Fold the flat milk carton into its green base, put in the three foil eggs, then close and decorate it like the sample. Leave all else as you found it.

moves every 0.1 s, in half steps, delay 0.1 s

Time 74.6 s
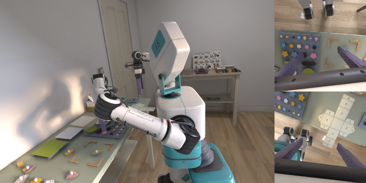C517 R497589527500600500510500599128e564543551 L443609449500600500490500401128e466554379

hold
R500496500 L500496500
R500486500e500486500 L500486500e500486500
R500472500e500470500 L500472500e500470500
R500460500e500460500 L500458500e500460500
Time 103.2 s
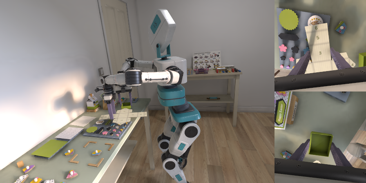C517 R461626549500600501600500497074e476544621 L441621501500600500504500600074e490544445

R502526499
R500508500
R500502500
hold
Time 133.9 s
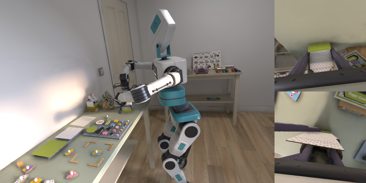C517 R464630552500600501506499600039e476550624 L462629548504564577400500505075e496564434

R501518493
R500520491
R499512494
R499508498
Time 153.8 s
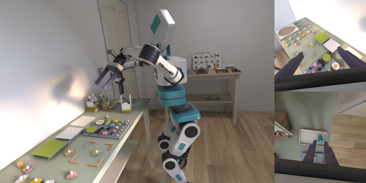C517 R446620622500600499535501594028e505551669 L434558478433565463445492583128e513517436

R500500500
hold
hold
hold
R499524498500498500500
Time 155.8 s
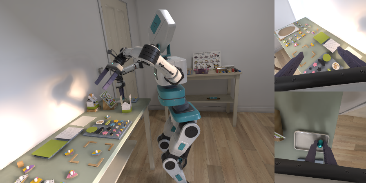C517 R446632622500600500533500594022e504555669 L434558477433565463445492583128e513517436

R502432492
R506422465500496500500e489466488
R513432436500492500500e475464475
R517444414502490499500
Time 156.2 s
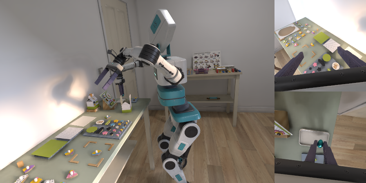C517 R446620619500600500532501595022e503551668 L434558478433565463445492583128e513517436

R519454404500490500500
R520458401499490498500
R520458401499488498500
R519458399500488500500
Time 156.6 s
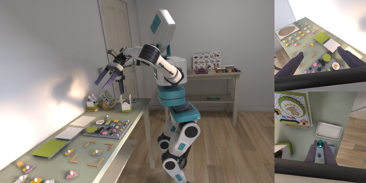C517 R451609599500600500525500597022e495545659 L434558477433565463445492583128e513517436

R520458398500490500500e461468435
R520458398497490499500e465466430
R520458401497488499500e469466426
R520458401500488500500
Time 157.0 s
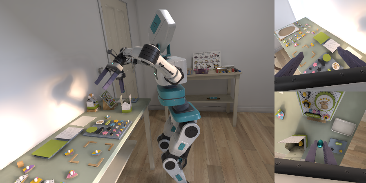C517 R455600577500600500517500599022e486538645 L434558477433565463445492583128e513517436

R518464402500490500500
R516492412498490501500
R514526429498492501500
R508566460
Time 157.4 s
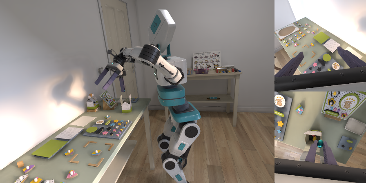C517 R459594556500600501508499600022e481534628 L434558477433565463445492583128e513517436

R501596486
R500610500
R501606502e490546503
R500588500
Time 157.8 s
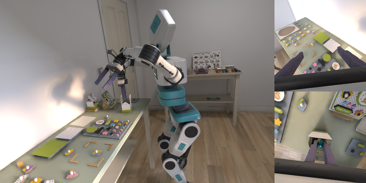C517 R460612551500600500507500600022e477542624 L434558478433565463445492583128e513517436

R500566500500500500505
R500536500
hold
hold
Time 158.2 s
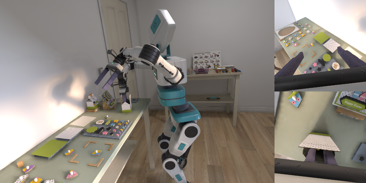C517 R460627551500600501507499600022e476549623 L434558477433565463445492583128e513517436

hold
hold
hold
hold
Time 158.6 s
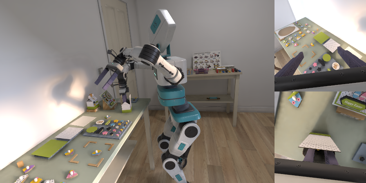C517 R460627551500600500507500600027e476549623 L434558477433565463445492583128e513517436

R502466499
R503430496498500501500
R503412489496500500500
R505416479491500500500
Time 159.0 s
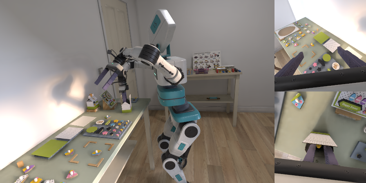C517 R460620551500600500507500600027e477545624 L434558477433565463445492583128e513517436

R502448458480500501500
R502490444471500502500
R500532457479500500500
R499552480e495526498
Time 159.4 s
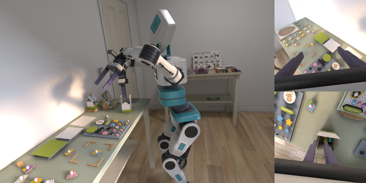C517 R461608542499599486507514599027e478543625 L434558477433565463445492583128e513517436

R498540492498500501500
hold
hold
R501500502500500500479
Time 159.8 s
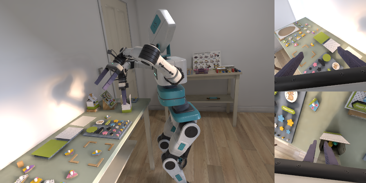C517 R461616540499598483507517598027e477547625 L434558477433565463445492583128e513517436

hold
hold
hold
hold
